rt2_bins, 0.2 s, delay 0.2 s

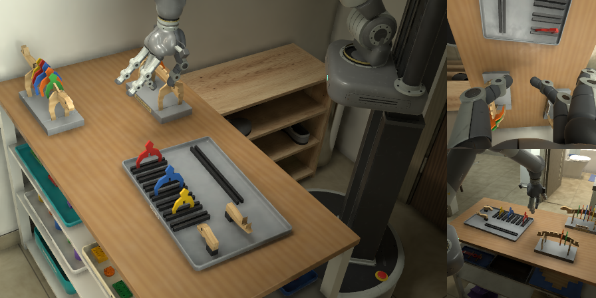R 654 207 214, 6 4 -100, 77 63 7, 35, tips 0 -30 175, 30 118 163, 0 28 178, -30 123 158. Camera 418 1649 1127, 2 -79 -62, -99 -10 9

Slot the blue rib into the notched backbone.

0 117 168 122 128 128 126 196 128 128 128 128 128 128 128 128 128 128 128 128
